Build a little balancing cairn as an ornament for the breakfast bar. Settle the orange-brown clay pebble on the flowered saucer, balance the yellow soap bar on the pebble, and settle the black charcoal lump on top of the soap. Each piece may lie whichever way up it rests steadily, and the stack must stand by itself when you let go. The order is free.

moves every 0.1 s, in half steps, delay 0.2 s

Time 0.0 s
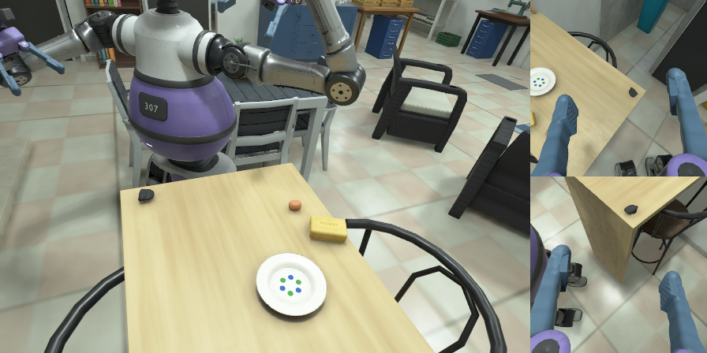C538 R370581435572563471450518415100e301602501 L490535421448553433415462536100e561574458

hold
L503508497
L508518494501498501495
L516536485502494504500
L525554479502490507495
L531572472505486510500
L537586469506482511494
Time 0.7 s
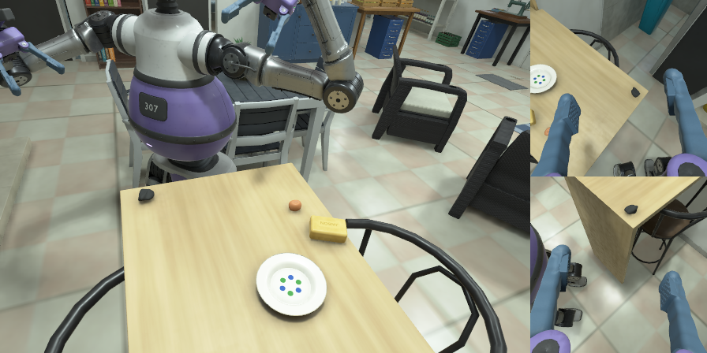C538 R370581435572563471450518415100e301602501 L493541419449552432415460533091e560580458

L539592466508482512500
L539592466508482512495e470614527
L538594467507484507500e481592556
L538596470508486497496e490570570
L538594470512486484500
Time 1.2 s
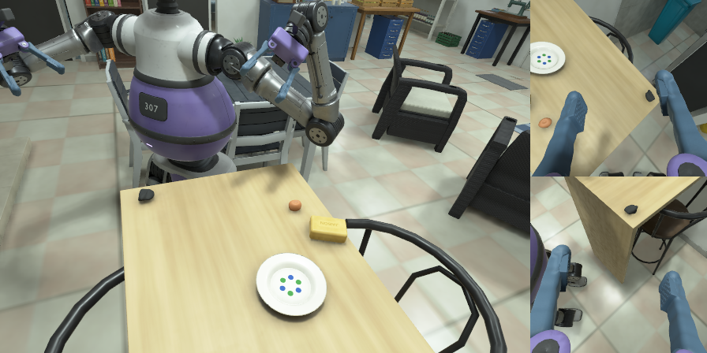C538 R370581435572563471450518415100e301602501 L503565410454551427416449517079e554609460

L538592470517488475496e507516549
L536590473518488471500e519494553
L536586476518488471496
L534582477518488471500
L533584476520486469496
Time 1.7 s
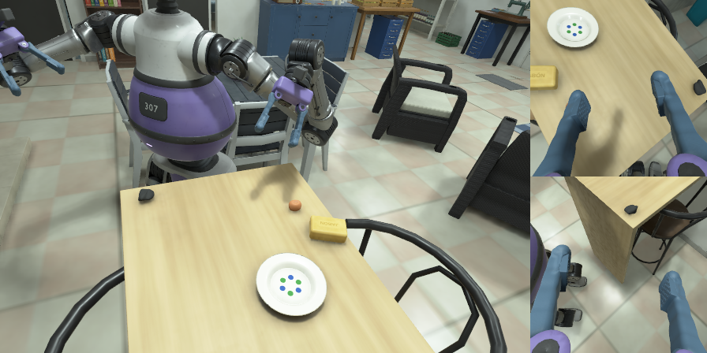C538 R370581435572563471450518415100e301602501 L513591402474567431407464500068e554620476

L533584476518488471500
L532582477517490472500
L529572480515490478500
L523560483509492484497
L516544488507494490500
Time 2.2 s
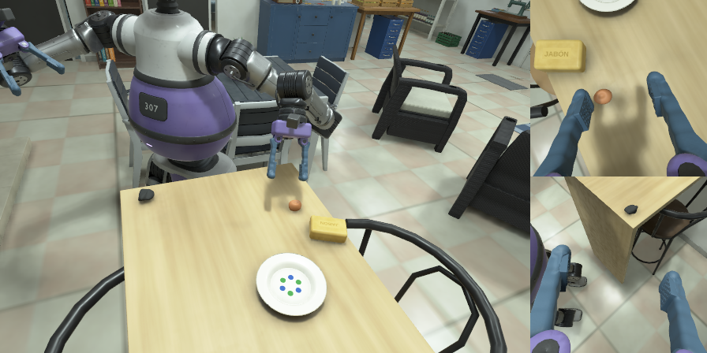C538 R370581435572563471450518415100e301602501 L522614395501582443401491486063e557616481

L511526494504498493500
L506512497
L501504499501500499500
hold
hold
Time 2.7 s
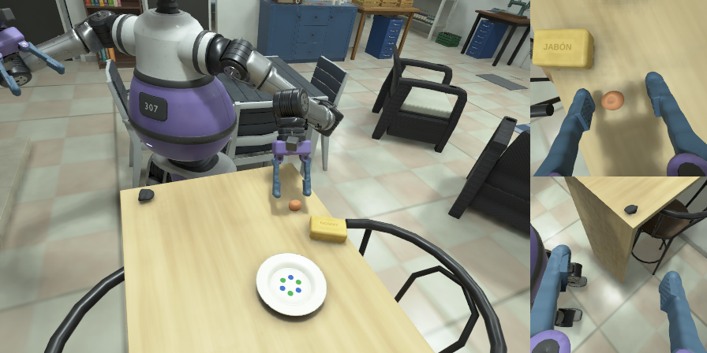C538 R370581435572563471450518415100e301602501 L526622393509584447402500483060e558614482

L504508501497504500500
L510516504492508500500
L517526505487514499500
L520532505486516498500e485534564
L513534504489510498500e487522550
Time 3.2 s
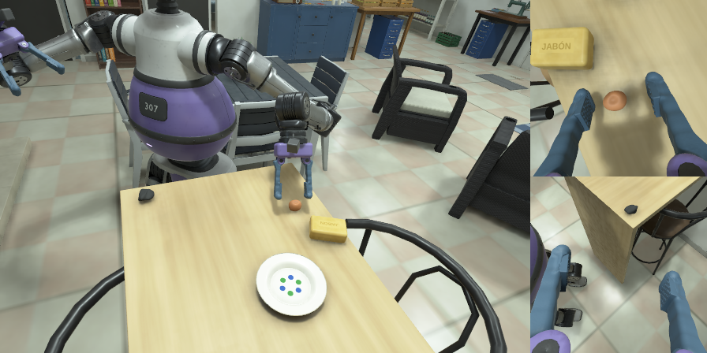C538 R370581435572563471450518415100e301602501 L527625393507582443401499487060e557616485

L504532501
L500524500
L500514500
hold
hold
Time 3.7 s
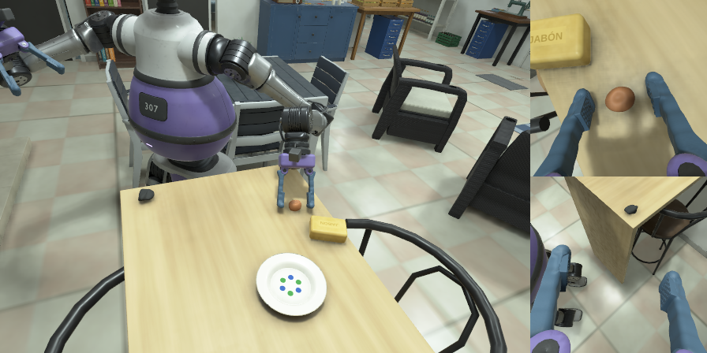C538 R370581435572563471450518415100e301602501 L529633394504578438400500493060e554622496

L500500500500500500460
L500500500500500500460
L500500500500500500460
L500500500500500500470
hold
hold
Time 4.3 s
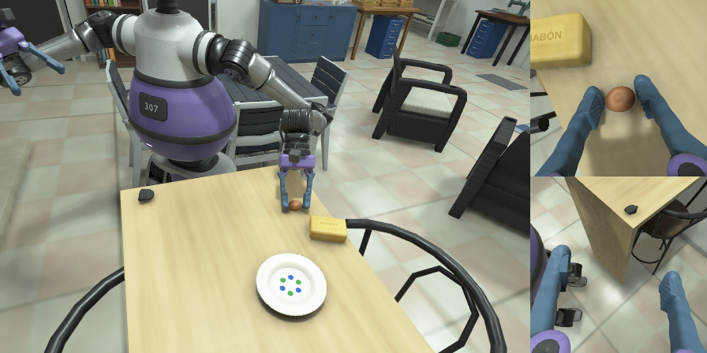C538 R370581435572563471450518415100e301602501 L529633394504578438400500493033e554622496

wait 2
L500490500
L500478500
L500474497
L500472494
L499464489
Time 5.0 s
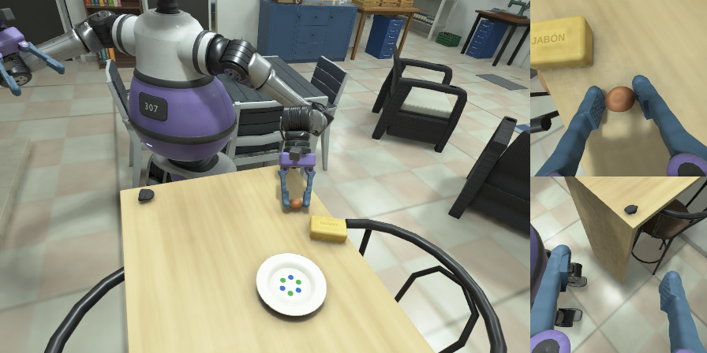C538 R370581435572563471450518415100e301602501 L530631394504578438400500493033e554622495

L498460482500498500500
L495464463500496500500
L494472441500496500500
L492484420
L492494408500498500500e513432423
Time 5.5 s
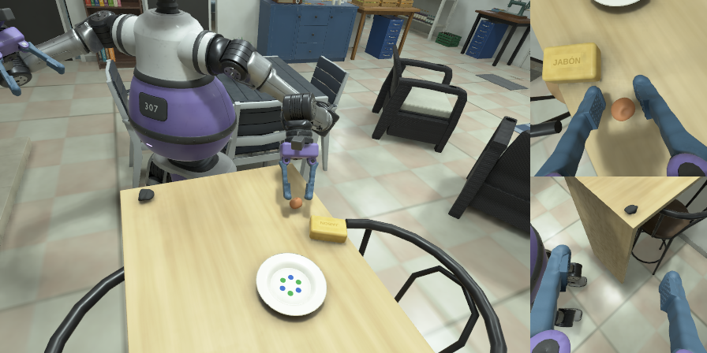C538 R370581435572563471450518415100e301602501 L529621389505578438400500491034e557617486

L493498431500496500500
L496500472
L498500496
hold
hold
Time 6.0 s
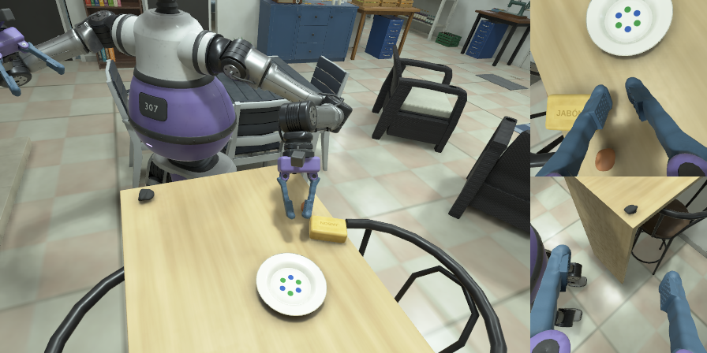C538 R370581435572563471450518415100e301602501 L527619371507579439401500489018e560604471

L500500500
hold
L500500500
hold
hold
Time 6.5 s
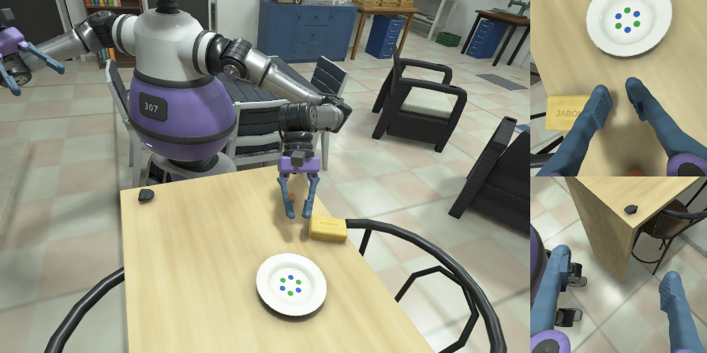C538 R370581435572563471450518415100e301602501 L527619371507579438401500489018e560604471

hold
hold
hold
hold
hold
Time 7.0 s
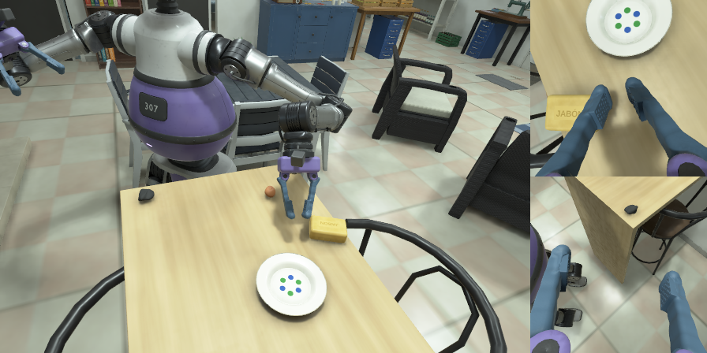C538 R370581435572563471450518415100e301602501 L527619371507579438401500489018e560604471

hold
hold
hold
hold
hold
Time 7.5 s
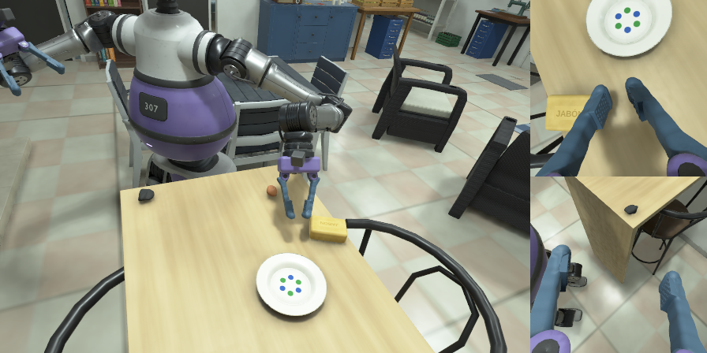C538 R370581435572563471450518415100e301602501 L527619371507579438401500489018e560604471

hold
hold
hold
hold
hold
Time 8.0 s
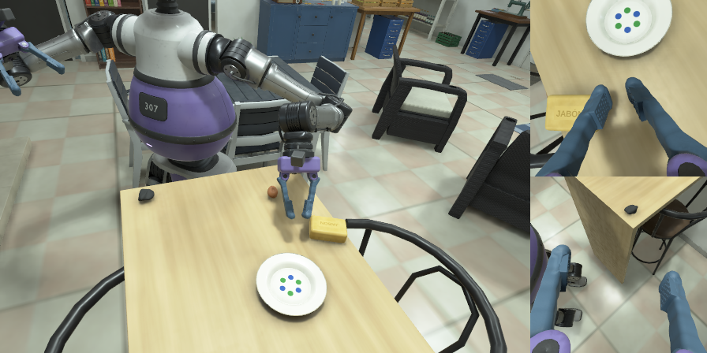C538 R370581435572563471450518415100e301602501 L527619371507579438401500489018e560604471

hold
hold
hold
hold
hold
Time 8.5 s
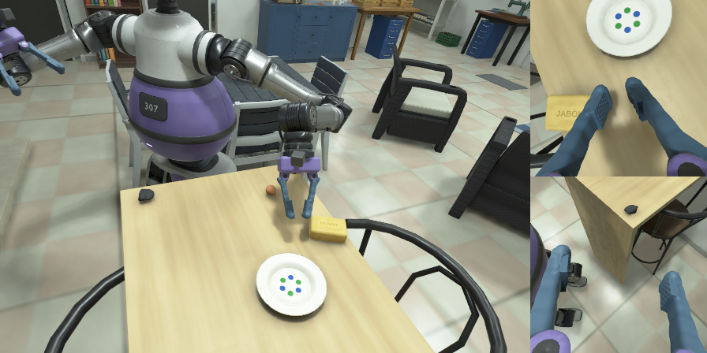C538 R370581435572563471450518415100e301602501 L527619371507579438401500489018e560604471

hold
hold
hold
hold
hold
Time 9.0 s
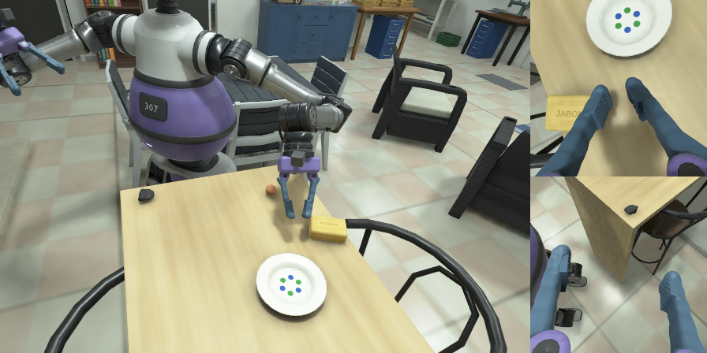C538 R370581435572563471450518415100e301602501 L527619371507579438401500489018e560604471

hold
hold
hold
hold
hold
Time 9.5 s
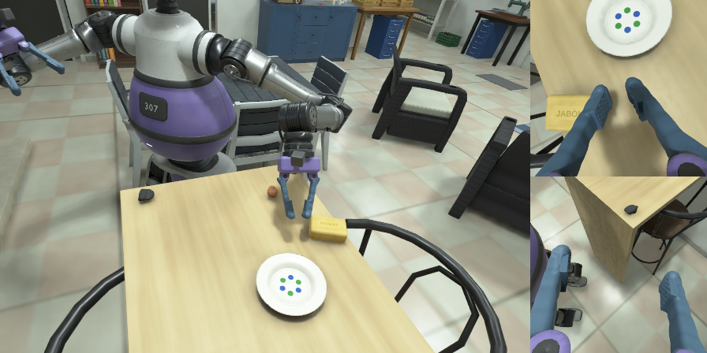C538 R370581435572563471450518415100e301602501 L527619371507579438401500489018e560604471

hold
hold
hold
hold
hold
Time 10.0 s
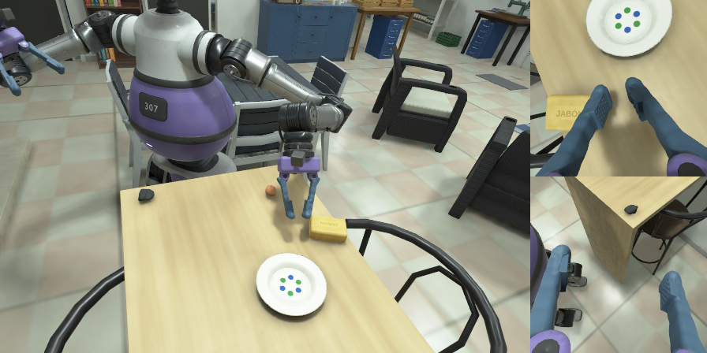C538 R370581435572563471450518415100e301602501 L527619371507579438401500489018e560604471

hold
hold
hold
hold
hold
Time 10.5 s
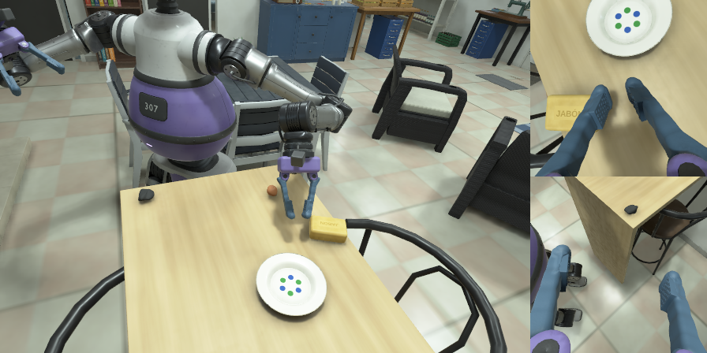C538 R370581435572563471450518415100e301602501 L527619371507579438401500489018e560604471

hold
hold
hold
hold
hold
